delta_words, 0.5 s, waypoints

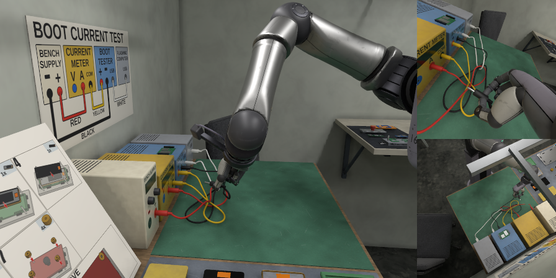R 20 293 661, -43 90 11, 40 7 92, 1, tips 15 28 90, 16 46 92, 5 38 52, -9 36 46. Base. Camera 1200, 0 26 96, 100 1 0

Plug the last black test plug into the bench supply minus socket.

R left 85 down 38 near 80 tipaway 5 ccw 14 tipleft 1 close 1t503520488i504483487m500500500r500500500 B500500500
